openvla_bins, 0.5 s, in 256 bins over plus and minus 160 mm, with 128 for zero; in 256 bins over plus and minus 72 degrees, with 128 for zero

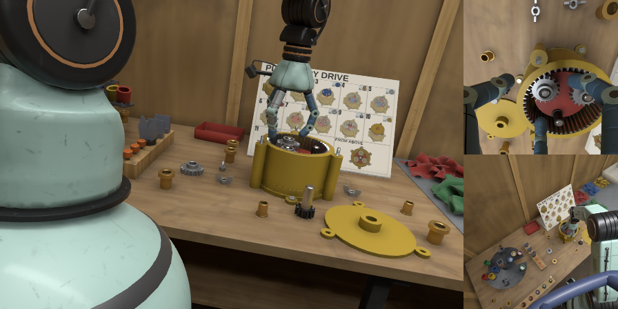R 115 -59 731, -13 93 35, 57 -22 79, 76, tips 0 -45 147, 40 23 147, -40 23 146. Base. Camera 342, 12 -93 -35

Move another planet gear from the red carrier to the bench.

138 130 126 127 135 130 135 128 128 128 128 128 128 128 128 128 128 128 128
